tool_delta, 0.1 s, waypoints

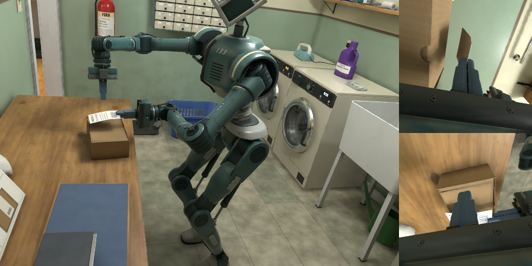R -330 511 1232, 9 97 -23, 92 0 38, 0. L -245 540 1144, -93 0 -37, 0 -100 0, 0. Base. Camera 1463, 6 45 89, 99 -14 0

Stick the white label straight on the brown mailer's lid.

R442473535500500500501 L500474500506499500499 B500500500
